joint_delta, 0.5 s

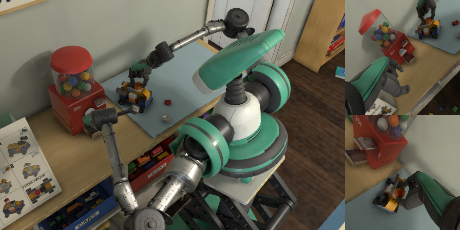R joints 131 28 -104 109 76 -66 70, 532 18 126, 0 0 -100, 96 28 0, 15, tips 15 26 124, 15 68 125, 6 45 63, -10 43 56, -22 42 51. L joints 120 107 -78 133 102 -75 7, 394 334 177, 0 -1 -100, -93 38 0, 29, tips 15 -17 124, 15 -77 125, 6 -44 74, -10 -41 66, -22 -39 60. Torso joints 144. Base. Camera -280 829 1140, 42 -55 -72, -75 -66 6

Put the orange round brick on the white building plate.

R540540539542570497420506t500492500i500507500m500499505r500498504l500498504 L499499499501499501501501t500500500i500501500m501501500r500500500l501500500 B500500500
